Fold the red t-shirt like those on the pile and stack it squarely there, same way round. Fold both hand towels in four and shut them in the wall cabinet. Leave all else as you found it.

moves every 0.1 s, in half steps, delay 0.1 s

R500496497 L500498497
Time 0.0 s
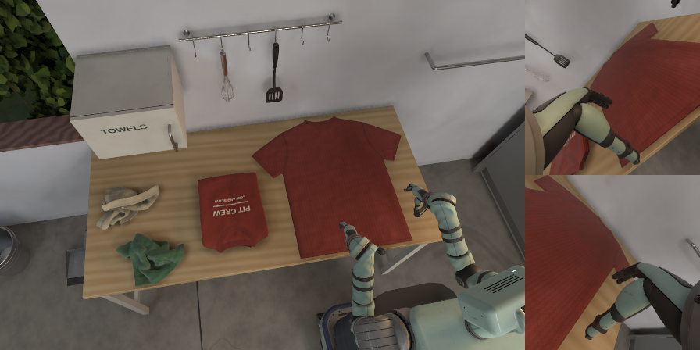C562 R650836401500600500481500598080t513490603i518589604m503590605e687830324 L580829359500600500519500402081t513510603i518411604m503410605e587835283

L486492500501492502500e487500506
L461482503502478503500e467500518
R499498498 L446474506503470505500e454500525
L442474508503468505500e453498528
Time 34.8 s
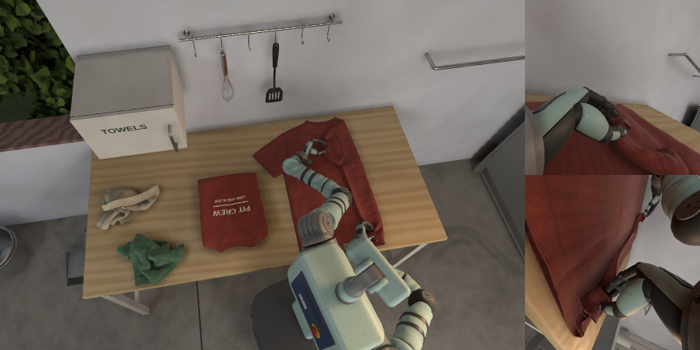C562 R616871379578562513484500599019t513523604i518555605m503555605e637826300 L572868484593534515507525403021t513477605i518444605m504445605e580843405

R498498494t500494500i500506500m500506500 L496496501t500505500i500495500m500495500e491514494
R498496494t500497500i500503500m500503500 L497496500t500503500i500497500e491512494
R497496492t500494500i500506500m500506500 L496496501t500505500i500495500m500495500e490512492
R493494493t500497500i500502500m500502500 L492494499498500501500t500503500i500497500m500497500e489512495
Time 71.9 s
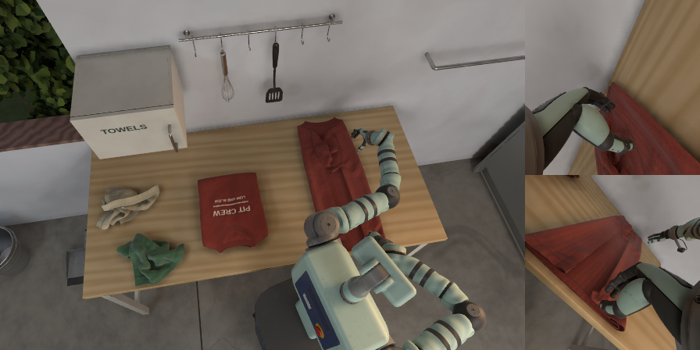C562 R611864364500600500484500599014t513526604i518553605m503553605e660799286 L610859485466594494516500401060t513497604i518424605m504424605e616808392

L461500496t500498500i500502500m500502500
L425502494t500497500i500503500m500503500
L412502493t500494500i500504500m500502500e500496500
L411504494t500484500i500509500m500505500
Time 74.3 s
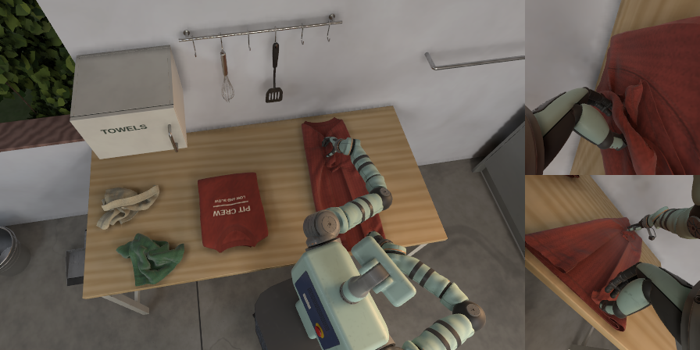C562 R611864364500600500484500599014t513526604i518553605m503553605e660799286 L578874484458590493517500401046t513490605i518432606m504431605e612817393

L529496499501502502500
L527496501
L529496499
L529496499498500501500
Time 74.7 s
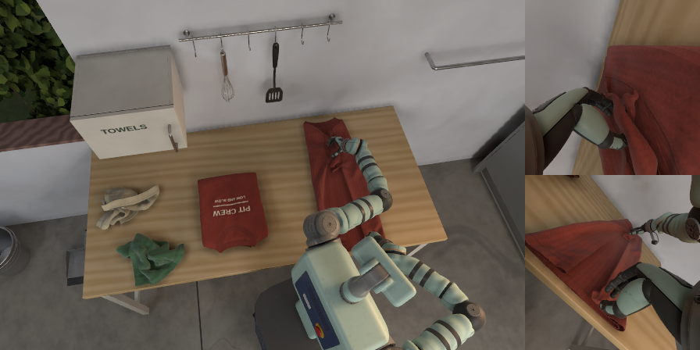C562 R611864364500600500484500599014t513526604i518553605m503553605e660799286 L584874484457590493516500401046t513490605i518432606m504431605e612818393

L529496499
L527496501501500502500
L529498499
L529498499500500500500
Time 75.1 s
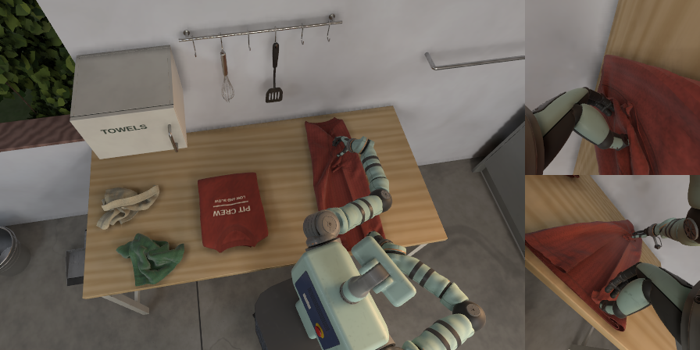C562 R611864364500600500484500599014t513526604i518553605m503553605e660799286 L591875485456589493516500401046t513490605i518432606m504431605e612819393

L528496498498500501500
L529496499
L529496499501500502500
L526496499
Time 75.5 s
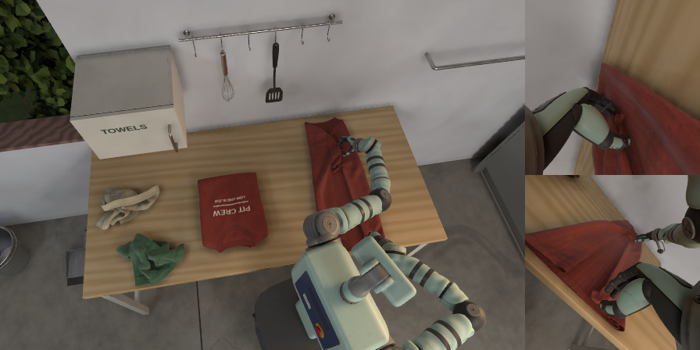C562 R611864364500600500484500599014t513526604i518553605m503553605e660799286 L597875485455589492516500401046t513490605i518432606m504431605e611819393

L527496501501500502500
L526492499500500500500
L519474499502500489500e508474501
L512454499504500478500
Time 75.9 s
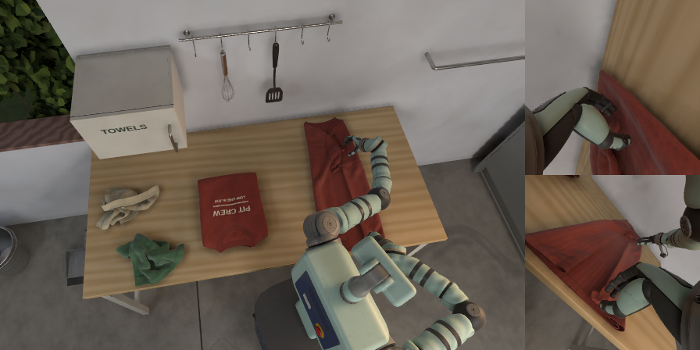C562 R611864364500600500484500599014t513526604i518553605m503553605e660799286 L604873486457590493516500401046t513490605i518432606m504431605e612817394

L508444497503500473500
L505444497505500472500
L503446498505500472500
L506450498504500475500
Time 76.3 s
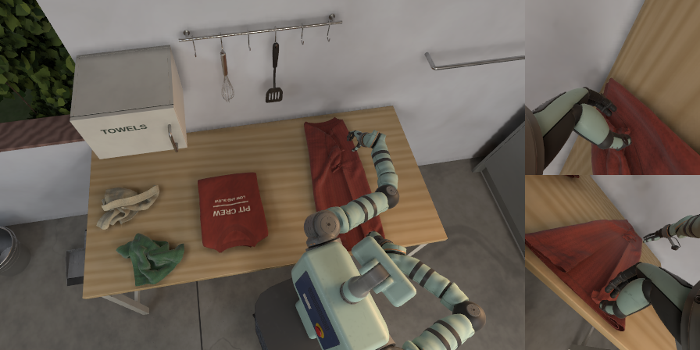C562 R611864364500600500484500599014t513526604i518553605m503553605e660799286 L606862486477597496516500401046t513490605i518432606m504431605e616806392

L503466498502500486500
hold
hold
L499496498
L496498498502500499500t500498500i500502500m500502500
